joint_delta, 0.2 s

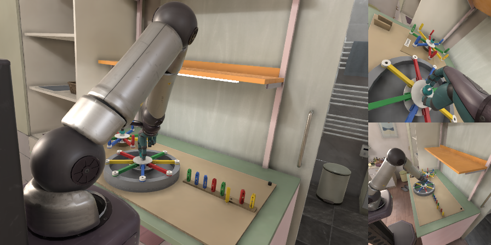R joints 11 44 35 106 33 1 -70, 549 221 94, 6 5 -100, 70 71 8, 33, tips 15 24 125, 23 71 126, 6 71 126, -10 40 66, -21 39 59. Torso joints 726. Base. Camera -179 -339 483, 86 45 -26, 48 -87 8

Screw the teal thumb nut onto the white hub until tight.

R446475456520562439559491t500505500i500494500m500494500r500500500l500500500
